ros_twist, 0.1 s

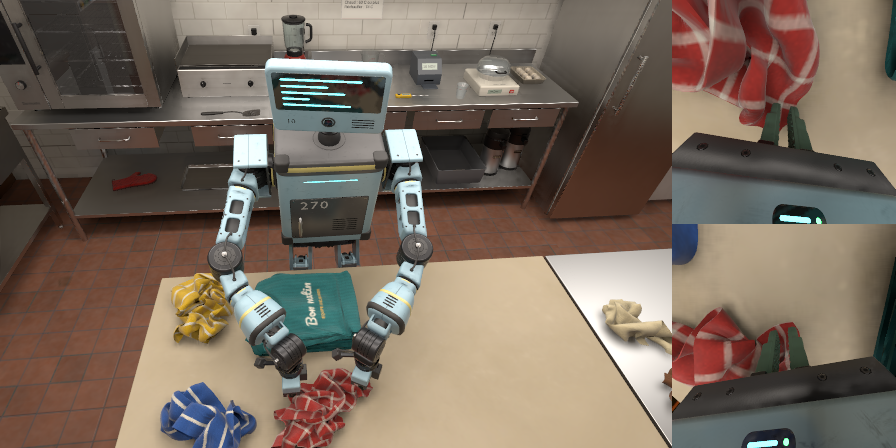R 585 -156 835, 1 0 -100, -100 0 -1, 13. L 585 55 834, 1 0 -100, -87 49 -1, 12. Base. Camera 1165 -128 2004, -74 11 -67, 12 99 3

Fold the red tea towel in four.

right_twist: {linear: {x: -0.001, y: 0.001, z: -0.013}, angular: {x: 0.00, y: 0.00, z: 0.00}}
right_gripper: {position: 0.012}
left_twist: {linear: {x: 0.000, y: 0.000, z: -0.012}, angular: {x: 0.00, y: 0.00, z: 0.00}}
left_gripper: {position: 0.012}
cmd_vel: {linear: {x: 0.000, y: 0.000}, angular: {z: 0.00}}
